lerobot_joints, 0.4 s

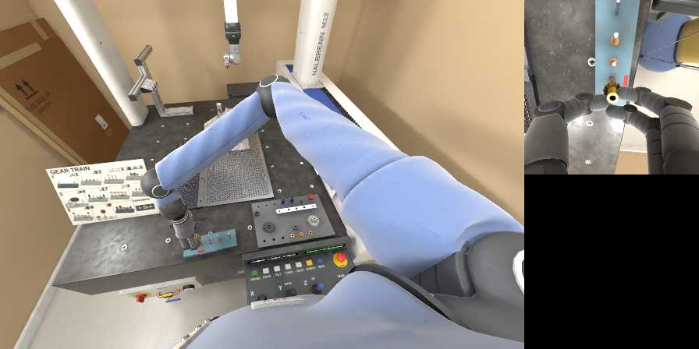R joints 86 1 -113 108 -69 -11 19, 521 167 96, 0 1 -100, -100 7 0, 2, tips 0 -15 159, 15 17 161, -15 2 157. Torso joints 922. Base. Camera 133 -24 872, 63 -19 -75, -28 -96 0
{"j1.pos": 86.1, "j2.pos": 1.4, "j3.pos": -113.2, "j4.pos": 108.2, "j5.pos": -68.6, "j6.pos": -11.2, "j7.pos": 19.3, "grip.pos": 1, "thumb_x.pos": 0.0, "thumb_y.pos": -14.8, "thumb_z.pos": 158.7, "index_x.pos": 15.2, "index_y.pos": 16.9, "index_z.pos": 160.8, "middle_x.pos": -15.2, "middle_y.pos": 2.2, "middle_z.pos": 156.7, "t1.pos": 921.6, "forward.pos": 0.0, "left.pos": 0.0, "turn_left.pos": 0.0}

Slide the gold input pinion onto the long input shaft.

{"j1.pos": 83.3, "j2.pos": 1.2, "j3.pos": -115.1, "j4.pos": 105.6, "j5.pos": -66.9, "j6.pos": -13.5, "j7.pos": 17.0, "grip.pos": 0, "thumb_x.pos": 0.0, "thumb_y.pos": -7.7, "thumb_z.pos": 154.0, "index_x.pos": 15.2, "index_y.pos": 5.3, "index_z.pos": 155.6, "middle_x.pos": -15.2, "middle_y.pos": 2.1, "middle_z.pos": 156.7, "t1.pos": 921.6, "forward.pos": 0.0, "left.pos": 0.0, "turn_left.pos": 0.0}
